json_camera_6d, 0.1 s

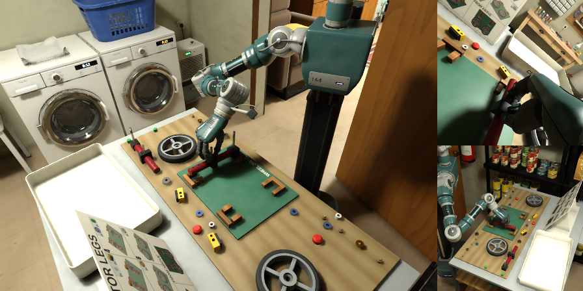R -23 34 929, -1 80 60, -78 37 -50, 14, tips 15 32 124, 24 61 125, 6 62 125, -10 43 56, -22 42 51. Base. Camera 703, -5 -77 -64
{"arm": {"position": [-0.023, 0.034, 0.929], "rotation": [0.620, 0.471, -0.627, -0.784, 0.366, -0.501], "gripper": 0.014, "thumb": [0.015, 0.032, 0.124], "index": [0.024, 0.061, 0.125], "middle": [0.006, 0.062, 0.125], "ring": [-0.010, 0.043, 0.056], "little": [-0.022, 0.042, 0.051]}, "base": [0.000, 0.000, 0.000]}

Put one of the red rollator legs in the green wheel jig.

{"arm": {"position": [-0.023, 0.037, 0.932], "rotation": [0.620, 0.471, -0.627, -0.785, 0.366, -0.501], "gripper": 0.000, "thumb": [0.018, 0.058, 0.113], "index": [0.022, 0.048, 0.120], "middle": [0.005, 0.049, 0.120], "ring": [-0.010, 0.043, 0.056], "little": [-0.022, 0.042, 0.051]}, "base": [0.000, 0.000, 0.000]}
